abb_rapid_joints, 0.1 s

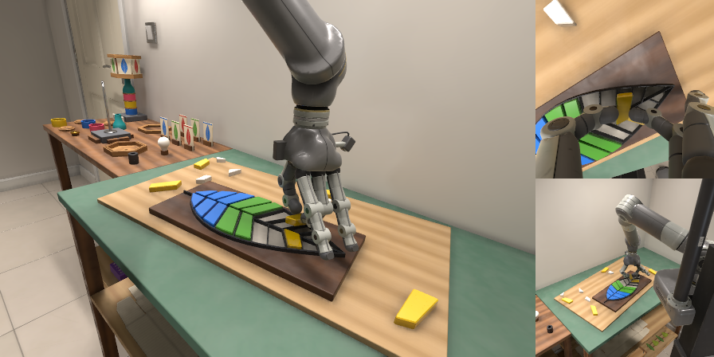R joints -51 68 -44 100 53 49 42, 577 142 65, 1 -4 -100, 11 -99 4, 14, tips 0 -22 159, 30 108 170, 0 16 161, -30 122 160. Torso joints 890. Base. Camera 356 -275 339, 31 87 -39, 95 -31 6
MoveAbsJ [-50.5,67.8,-43.9,100.5,53.0,49.0,41.6], vmax, fine, tool0;
g_MoveTo 14.3;
Set_thumb [0.0,-21.5,158.7];
Set_index [30.3,108.2,170.1];
Set_middle [0.0,16.1,160.6];
Set_ring [-30.3,121.6,159.8];
Set_torso [890.2];
Set_base [0.0,0.0,0.0];

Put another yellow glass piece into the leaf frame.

MoveAbsJ [-50.3,68.6,-43.5,100.0,53.7,48.7,42.4], vmax, fine, tool0;
g_MoveTo 0.0;
Set_thumb [0.0,-8.6,151.4];
Set_index [30.3,111.7,167.5];
Set_middle [0.0,-2.8,150.0];
Set_ring [-30.3,121.8,159.6];
